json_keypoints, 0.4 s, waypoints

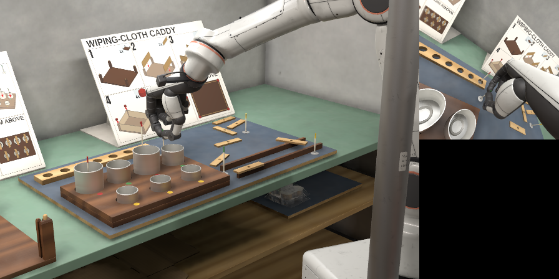R 595 355 860, 11 3 -99, 95 29 11, 0, tips 24 55 155, 26 76 158, 9 61 105, -14 57 94, -30 56 85. Base. Camera -908 773 1413, 89 -32 -34, -34 -94 -1
{"arm": {"points": [582.8, 351.7, 979.1, 586.0, 352.4, 858.7, 605.0, 358.2, 860.9], "thumb": [24.1, 55.0, 155.0], "index": [26.2, 76.5, 157.8], "middle": [8.9, 61.2, 105.3], "ring": [-13.7, 57.1, 93.7], "little": [-30.4, 55.6, 84.8]}, "base": [0.0, 0.0, 0.000]}

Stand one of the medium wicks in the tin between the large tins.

{"arm": {"points": [568.2, 365.2, 1032.8, 571.3, 365.9, 912.4, 590.7, 371.8, 914.7], "thumb": [25.2, 60.5, 151.8], "index": [27.5, 71.5, 154.1], "middle": [9.0, 61.9, 98.1], "ring": [-13.7, 57.0, 87.8], "little": [-28.9, 56.7, 78.9]}}
